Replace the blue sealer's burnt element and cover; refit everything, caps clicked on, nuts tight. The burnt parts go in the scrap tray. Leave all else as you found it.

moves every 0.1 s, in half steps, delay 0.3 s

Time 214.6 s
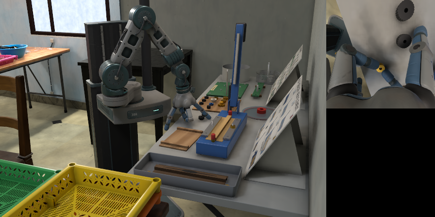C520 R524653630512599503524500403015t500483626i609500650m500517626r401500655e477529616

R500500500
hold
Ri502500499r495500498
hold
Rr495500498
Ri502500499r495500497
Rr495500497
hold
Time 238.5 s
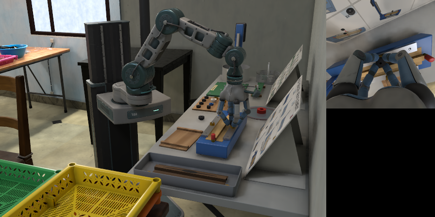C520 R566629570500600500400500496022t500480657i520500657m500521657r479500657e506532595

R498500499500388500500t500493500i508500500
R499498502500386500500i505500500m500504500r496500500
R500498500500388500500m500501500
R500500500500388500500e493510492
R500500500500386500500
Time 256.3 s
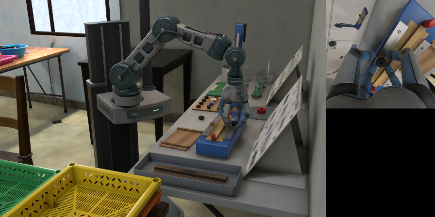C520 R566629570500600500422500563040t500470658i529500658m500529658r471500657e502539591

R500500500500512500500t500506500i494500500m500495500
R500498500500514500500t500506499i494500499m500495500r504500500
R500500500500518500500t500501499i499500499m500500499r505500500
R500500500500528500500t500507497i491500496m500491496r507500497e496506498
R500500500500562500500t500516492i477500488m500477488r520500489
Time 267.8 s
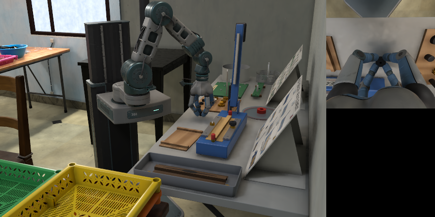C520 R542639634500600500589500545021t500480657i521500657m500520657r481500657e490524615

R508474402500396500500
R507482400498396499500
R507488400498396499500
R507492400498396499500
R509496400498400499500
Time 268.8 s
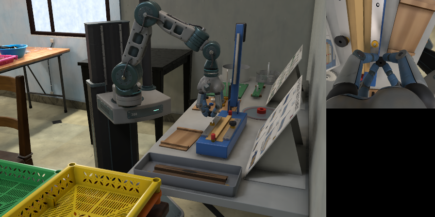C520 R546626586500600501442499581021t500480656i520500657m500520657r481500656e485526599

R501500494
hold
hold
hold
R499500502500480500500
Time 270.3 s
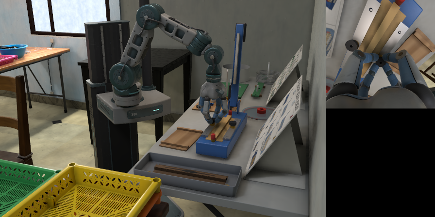C520 R547629579500600500419500559021t500480656i520500657m500520657r481500656e487527597

R501500498500528500500m501465476
R501500498500556500500m501465476
R501502498498592499500m501465475
R501502498498610499500m501465475
R499500497500614500500i466500477m501465476
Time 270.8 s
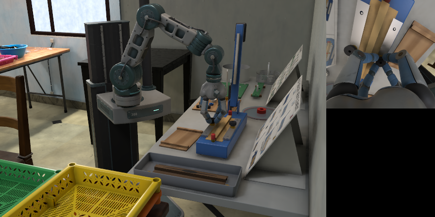C520 R547629579500600500437500577021t500480656i520500657m500519657r481500656e487527597

R499500497500614500500e498502499
R500502500500614500500
R498500499500616500500
R500502500500614500500
R500502500500612500500
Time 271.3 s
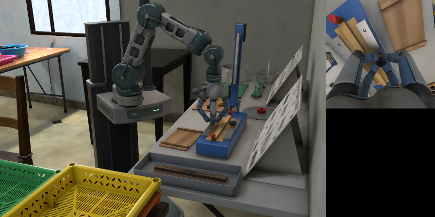C520 R547629579500600500530500595021t500480656i520500657m500519657r481500656e487527597

R500500500500614500500m501465476
R500502500500614500500m501465476
R500502500500612500500m501465476
R500502500500612500500m501465476
R500502500502612501500m501465476
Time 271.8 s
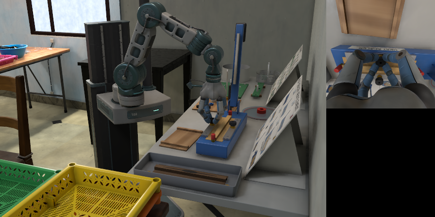C520 R547629578500600500598500521021t500480656i520500656m500519657r481500656e488526598

R500502500500614500500m501465476
R500502500500614500500m501465476
R500502500500612500500m501465476e503500499
R500502500500612500500m501465476
R500502500500612500500t500521488m501465476
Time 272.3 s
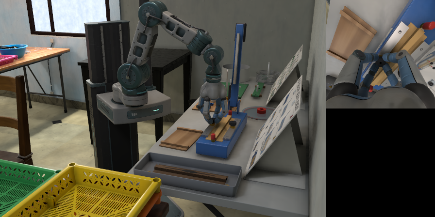C520 R547629578500600500567500426021t500480656i520500656m500519657r481500656e489525600

R502502501500614500500m502465476
R503502499500614500500m502465476
R503502499500612500500m502465476
R503502499500612500500m502465476
R501502498501612498500m502465476
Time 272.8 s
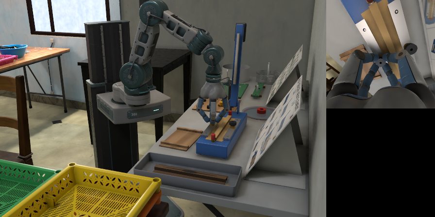C520 R546629578500600500470500405021t500480656i520500656m500519657r481500656e491524601

R501502498498612499500m502465476
R501502498500606500500m502465476
R501502498500568500500m502465476
Rm502465476
R501502498500504500500m502465476
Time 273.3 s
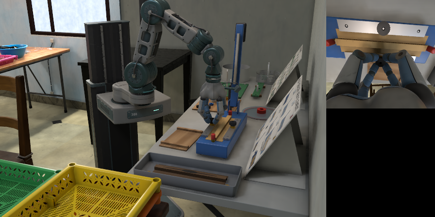C520 R547629579500600500403500477021t500480656i520500656m500519657r481500656e492523603

Rm502465476
Rm502465476
Rt500516492i474500484m501472483r525500485
R501502498500496500500t500506498i491500496m501490496r509500496
R501502498500490500500t500499500i501500500m500501500r499500500
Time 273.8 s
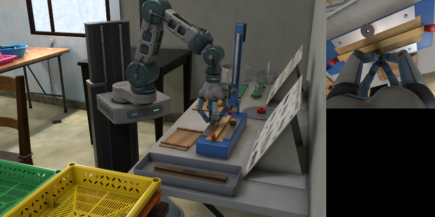C520 R547629579500600500400500498021t500480656i520500656m500519657r481500656e493523604

R501502498500478500500t500497500i503500500m500503500r497500500
R501502498500462500500t500495500i505500500m500505500r495500500
R501502498500430500500t500492500i508500500m500508499r492500500
R500500500500402500500i506500500m500508499e489504486
R500498500501390498500t500497501i504500501m500505500
R498498499501388498500m500502501
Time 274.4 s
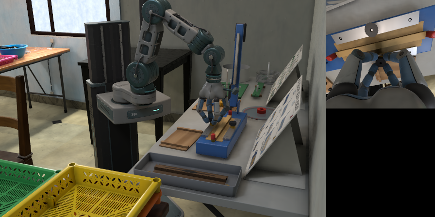C520 R547629578500600500403500476030t500475657i524500657m500524657r476500657e493523603

R500500500500386500500m500500501
R502500501500386500500
R500500500500388500500
R498500499500388500500
R500500500500388500500
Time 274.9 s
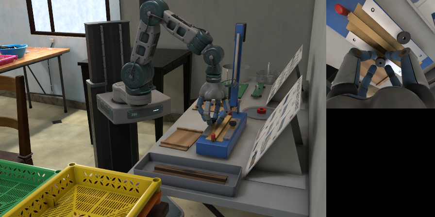C520 R547629578500600500470500405040t500471658i530500658m500530658r470500657e490524600

R500500500500388500500
R500500500500388500500
R500500500502388501500
R500500500502386501500
R500500500500386500500
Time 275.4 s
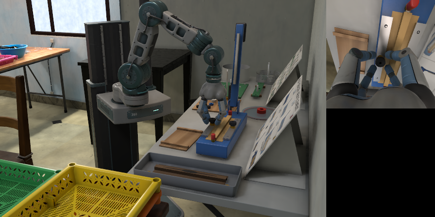C520 R547629578500600500567500425040t500471658i530500658m500530658r470500657e489525599

R500498500500388500500
R500500500500388500500
R500500500500388500500
R500500500500388500500
R500498500500388500500
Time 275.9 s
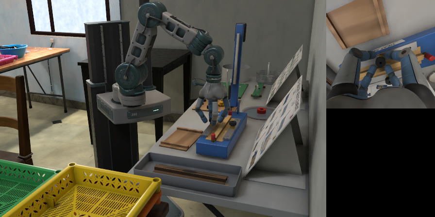C520 R547629578500600500598500520040t500471658i530500658m500530658r470500657e489526598

R500500500500388500500
R498500499500388500500
R500500500501386498500
R500500500501386498500
R500500500500388500500
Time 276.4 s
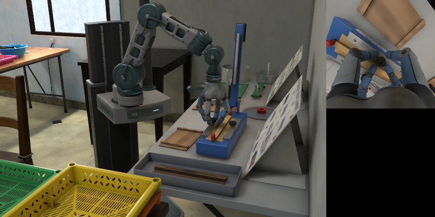C520 R547629578500600500532500595040t500471658i530500658m500530658r470500657e488527597

R500498500498388499500
R500498500498396499500
R500500500500434500500
R500502500500474500500
R500500500
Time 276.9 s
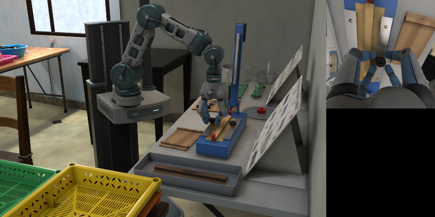C520 R547629578500600500435500576040t500471658i530500658m500530658r470500657e487527597

hold
hold
hold
R500500500500504500500t500506500i495500500m500494500r504500501
R499500502
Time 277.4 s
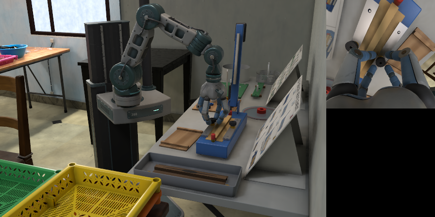C520 R547629578500600500421500561040t500471658i530500658m500530658r470500657e487527597

R499500502500506500500t500506500i494500500m500494500
R500500500500510500500t500506500i494500500m500494500r505500500
R500500500500512500500t500506500i494500500m500494500r506500500
R500500500500516500500t500500499i494500500m500494500r506500500
R500500500500526500500i499500500m500499499r506500500
